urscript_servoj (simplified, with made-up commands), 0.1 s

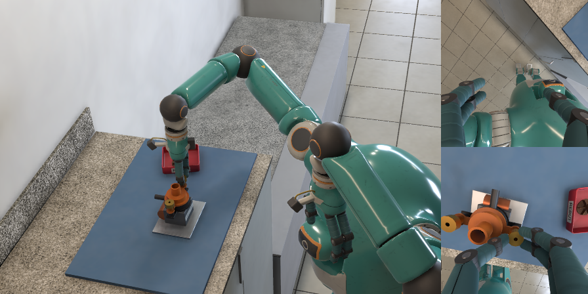R joints 54 107 -31 117 109 -90 146, 353 -407 1045, 1 0 -100, -40 -92 0, 14, tips 0 -16 145, 12 14 145, -12 15 146. L joints 139 75 -62 110 -36 115 -6, 248 178 1300, 1 0 -100, 0 -100 0, 92, tips 0 55 145, 12 -54 147, -12 -54 147. Torso joints 467. Base. Camera 763 991 2288, -28 -73 -62, -91 40 -6
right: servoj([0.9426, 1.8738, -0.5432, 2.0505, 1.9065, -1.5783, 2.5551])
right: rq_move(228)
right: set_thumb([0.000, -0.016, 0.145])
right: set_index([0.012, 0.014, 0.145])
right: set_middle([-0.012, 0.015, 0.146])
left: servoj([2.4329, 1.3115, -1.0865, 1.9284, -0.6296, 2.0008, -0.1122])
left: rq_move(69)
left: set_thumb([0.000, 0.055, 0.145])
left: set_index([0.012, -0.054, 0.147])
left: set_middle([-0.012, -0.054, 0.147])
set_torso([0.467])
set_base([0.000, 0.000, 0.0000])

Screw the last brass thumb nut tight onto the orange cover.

right: servoj([0.9413, 1.8789, -0.5435, 2.0538, 1.9101, -1.5754, 2.5507])
right: rq_move(255)
right: set_thumb([0.000, 0.001, 0.137])
right: set_index([0.012, 0.003, 0.140])
right: set_middle([-0.012, 0.001, 0.140])
left: servoj([2.4341, 1.3117, -1.0860, 1.9291, -0.6284, 2.0008, -0.1109])
left: rq_move(68)
set_base([0.000, 0.000, 0.0002])
